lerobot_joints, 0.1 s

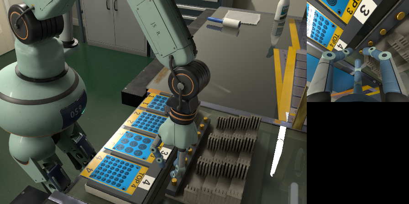R joints 15 38 98 -9 40 -13, 469 -166 864, -8 -11 -99, 99 9 -9, 29, tips 0 -22 146, 19 11 147, -19 11 147. Torso joints 284. Base. Camera 613 -677 1428, -29 77 -57, 93 36 1
{"j1.pos": 15.1, "j2.pos": 38.2, "j3.pos": 97.7, "j4.pos": -8.6, "j5.pos": 40.3, "j6.pos": -13.5, "grip.pos": 20, "thumb_x.pos": 0.0, "thumb_y.pos": -22.3, "thumb_z.pos": 146.3, "index_x.pos": 19.2, "index_y.pos": 10.7, "index_z.pos": 146.8, "middle_x.pos": -19.5, "middle_y.pos": 11.4, "middle_z.pos": 146.9, "t1.pos": 283.9, "forward.pos": 0.0, "left.pos": 0.0, "turn_left.pos": 0.0}

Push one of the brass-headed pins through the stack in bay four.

{"j1.pos": 18.1, "j2.pos": 39.3, "j3.pos": 97.0, "j4.pos": 0.4, "j5.pos": 37.5, "j6.pos": -17.5, "grip.pos": 20, "thumb_x.pos": 0.0, "thumb_y.pos": -22.4, "thumb_z.pos": 146.3, "index_x.pos": 19.0, "index_y.pos": 10.7, "index_z.pos": 146.7, "middle_x.pos": -20.0, "middle_y.pos": 11.4, "middle_z.pos": 146.8, "t1.pos": 283.9, "forward.pos": -0.1, "left.pos": -0.1, "turn_left.pos": 0.0}
